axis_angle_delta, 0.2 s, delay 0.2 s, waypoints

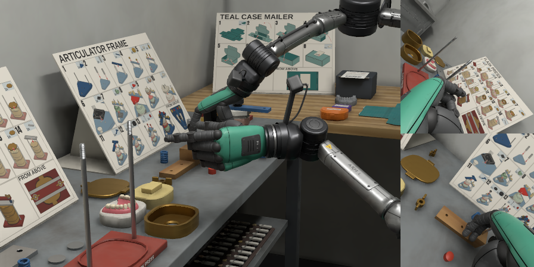R 608 54 69, 1 -1 -100, 100 -3 1, 51, tips 15 13 124, 23 80 125, 6 80 126, -10 40 66, -22 39 60. L 553 315 169, 99 -13 -1, -13 -99 -1, 63, tips 14 6 124, 15 -100 125, 6 -43 74, -10 -41 66, -21 -39 60. Base. Camera 94 1347 479, 37 -89 -27, -92 -38 -1

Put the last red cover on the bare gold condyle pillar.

right position: -0.1 0.3 -0.5; rotation: -0.34 -0.94 0.00 0.5; gripper: 5.1; thumb: 0.0 0.0 0.0; index: 0.0 0.0 0.0; middle: 0.1 -0.1 -0.1; ring: 0.0 0.0 -0.1; little: 0.0 0.0 0.0
left position: 0.0 0.0 0.0; rotation: -0.16 -0.16 -0.97 0.3; gripper: 6.3; thumb: 0.0 0.0 0.0; index: -0.1 0.0 0.0; middle: 0.0 0.0 0.0; ring: 0.0 0.0 0.0; little: 0.1 0.0 -0.1
base: 0.0 0.0 0.0
